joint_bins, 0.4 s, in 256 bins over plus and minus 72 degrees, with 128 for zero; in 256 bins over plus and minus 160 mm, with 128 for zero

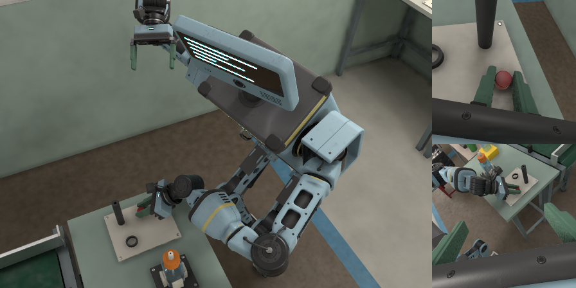R joints 62 88 38 133 -49 82 21, 316 -279 366, 52 60 -60, 68 -72 -13, 110. L joints 108 20 -87 111 -147 62 58, 543 -77 24, 57 -50 -65, -66 -75 0, 24. Torso joints 271. Base. Camera 822 595 1109, -44 -50 -74, -76 65 1

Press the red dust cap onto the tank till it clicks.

128 128 128 128 128 128 128 255 129 128 129 129 130 129 128 1 128 128 128 128
